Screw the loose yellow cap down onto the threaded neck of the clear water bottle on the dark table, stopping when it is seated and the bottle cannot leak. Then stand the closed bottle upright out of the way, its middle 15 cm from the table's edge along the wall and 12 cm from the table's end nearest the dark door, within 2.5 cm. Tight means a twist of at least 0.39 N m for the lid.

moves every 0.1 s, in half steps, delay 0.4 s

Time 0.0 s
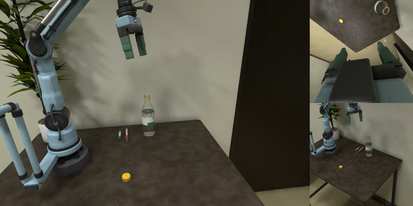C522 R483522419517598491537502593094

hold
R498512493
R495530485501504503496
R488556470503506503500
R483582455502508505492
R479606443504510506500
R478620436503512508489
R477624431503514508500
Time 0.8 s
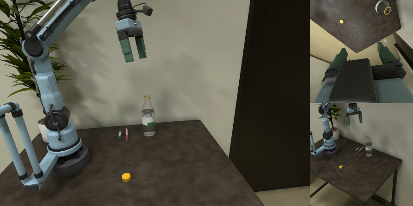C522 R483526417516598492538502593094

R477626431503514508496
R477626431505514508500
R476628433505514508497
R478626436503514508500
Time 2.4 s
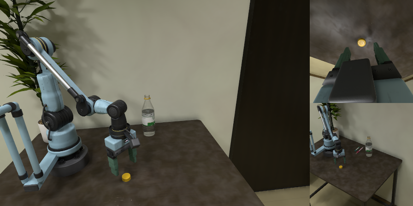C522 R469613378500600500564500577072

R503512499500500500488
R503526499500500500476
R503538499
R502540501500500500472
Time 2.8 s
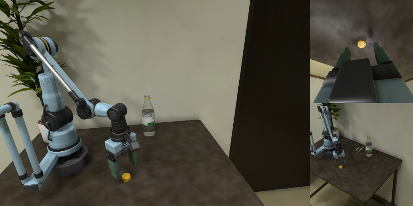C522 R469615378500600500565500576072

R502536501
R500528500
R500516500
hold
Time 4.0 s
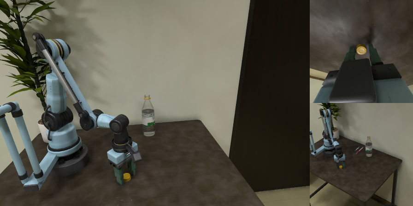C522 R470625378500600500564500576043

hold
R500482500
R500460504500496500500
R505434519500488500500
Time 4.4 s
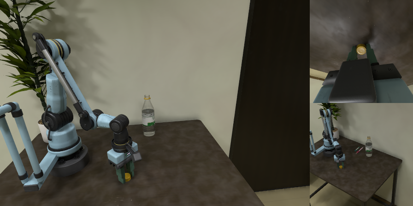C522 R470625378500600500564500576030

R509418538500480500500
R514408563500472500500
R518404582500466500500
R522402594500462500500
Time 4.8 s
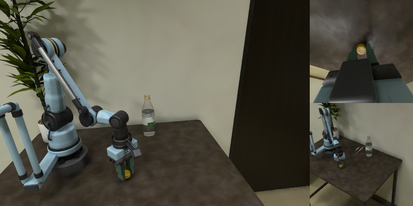C522 R470620378500600500563500577030

R523402597500460500500
R523402597502460501500
R523402597502460501500
R523402597502460501500
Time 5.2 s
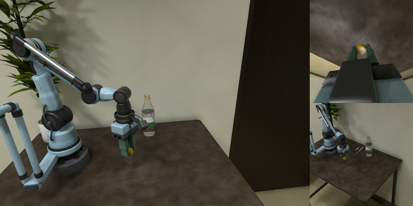C522 R473602390500600499547500588030

R523404597501460498500
R523412601503460499500
R526422606502462501500
R527440613502462501500
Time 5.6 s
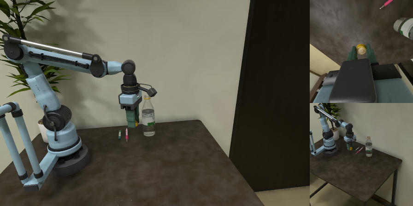C522 R477583409500600499523501597030

R526456615500464500500
R525476613501466498500
R524492604503472499500
R520502581503480499500
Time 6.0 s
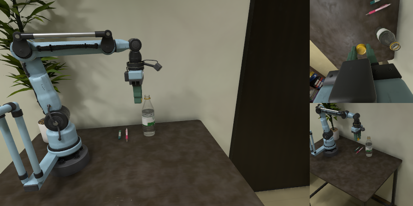C522 R481567428500600499497501600030

R515504557502486501500
R508504529
hold
hold
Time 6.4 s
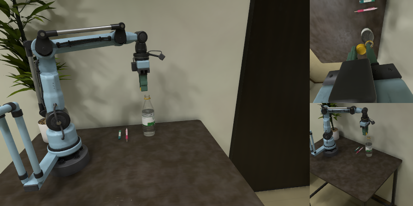C522 R485562449500600500477500597030

R500500500
hold
hold
hold
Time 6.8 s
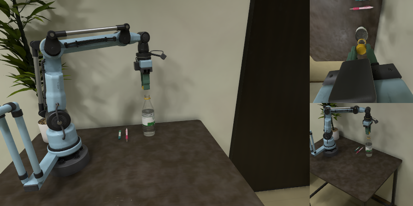C522 R487563454500600500472500596030

R504512501
R507524503
R507532503
R504530501
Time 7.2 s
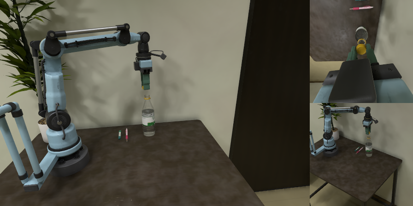C522 R487563454500600500472500596030

R500526500
R500524500
R500520500
R500518500
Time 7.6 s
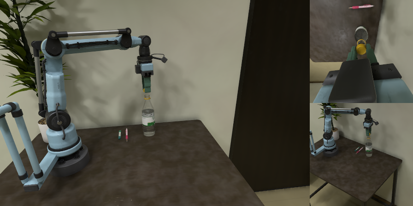C522 R488567454500600500472500596030

R500516500
R500514500
R500508500
hold
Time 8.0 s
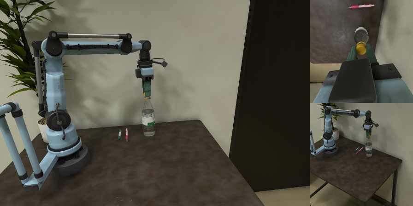C522 R488572454500600500472500596030

hold
R499508502500534500500
R499510502500570500500
R500510500500604500500
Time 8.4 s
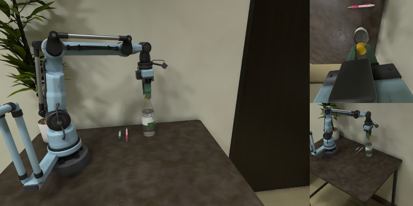C522 R488573454500600500472500596030

R500510500500620500500
R500510500500630500500
R499510502500634500500
R499510502500636500500
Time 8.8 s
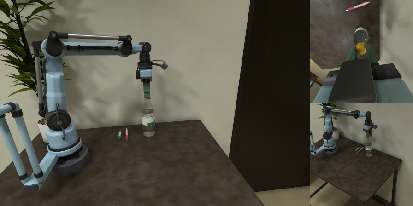C522 R488573454500600500510500600030

R499510502500634500500
R499510502500632500500
R499510502500634500500
R500510500502636501500
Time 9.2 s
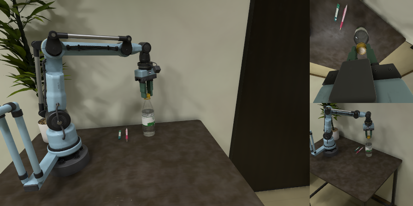C522 R488573454500600500575500566030

R500510500502634501500
R499510502502634501500
R499510502500634500500
R499510502500632500500
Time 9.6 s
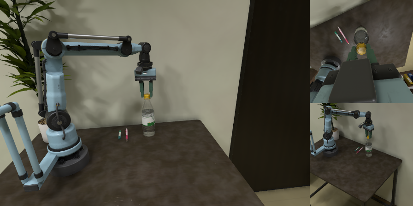C522 R488573454500600499599500484030

R501510503502634501500
R501510503502634501500
R499510502500634500500
R499510502501634498500
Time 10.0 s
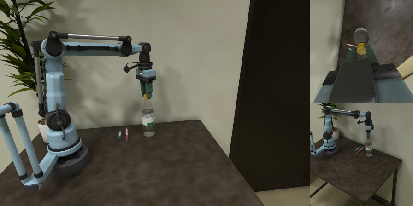C522 R488574454500600499551499414030

R499510502501626498511
R502510501502586501500
R502510501502540501500
hold
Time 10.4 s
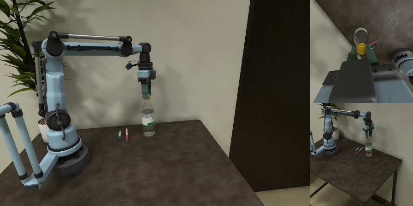C522 R488574454500600499456499410030

hold
hold
R500498500500492500500
R500502500500456500500
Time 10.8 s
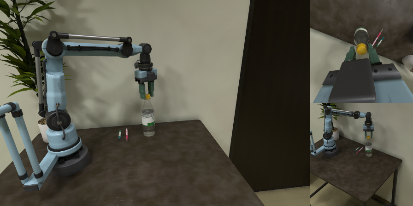C522 R488575454500600500425500433041

R500504500500414500500
R500508500500384500500
R500508500500372500500
R500508500500368500500
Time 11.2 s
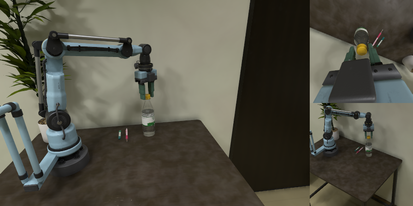C522 R488575454500600500428500431041

R500508500500368500500
R500506500500370500500
R500506500500372500500
R500504500500394500500
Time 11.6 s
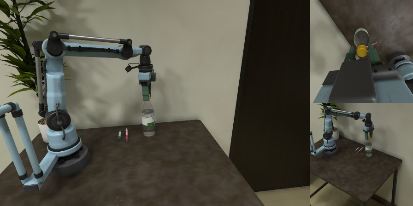C522 R488577454500600500496500400041

R500502500500424500460
R500500500500460500500
hold
hold
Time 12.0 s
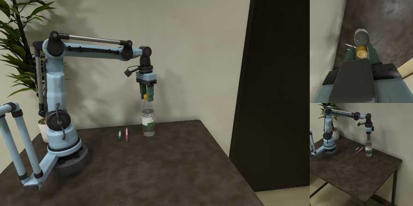C522 R488578454500600500572500431041

hold
hold
hold
hold
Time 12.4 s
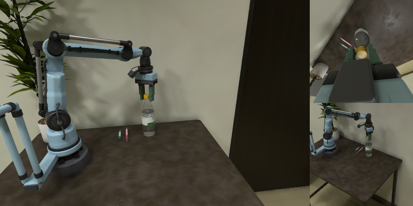C522 R488578454500600500587500451041

hold
R500504500500508500500
R500510500500520500500
R500514500500540500500
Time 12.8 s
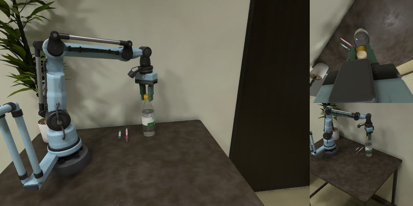C522 R488578454500600500587500451030

R500516500500556500500
R500518500500568500500
R500520500500574500500
R500520500500576500500
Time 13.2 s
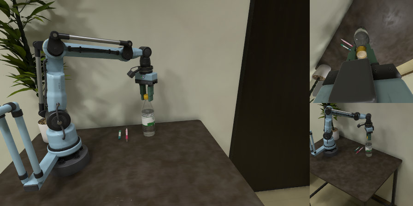C522 R488578454500600500583500444030

R500522500500576500500
R500524500500572500500
R500528500500568500500
R500530500500564500500
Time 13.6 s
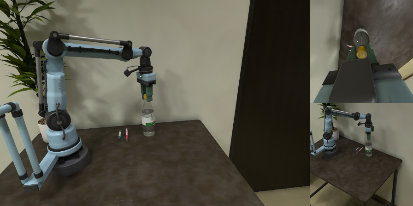C522 R488578454500600500552500414030

R500500500500496500500
R500500500500490500500
hold
hold
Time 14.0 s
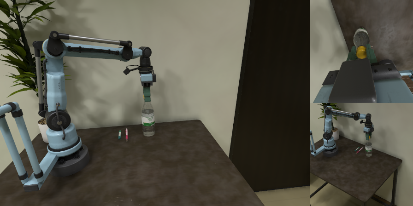C522 R488578454500600500510500400031

hold
R500510500500506500500
R500516500500514500500
R500520500500526500500
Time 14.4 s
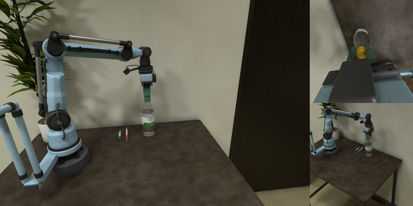C522 R488578454500600500514500401030

R500522500500538500500
R500524500500550500500
R500500500500488500500
hold
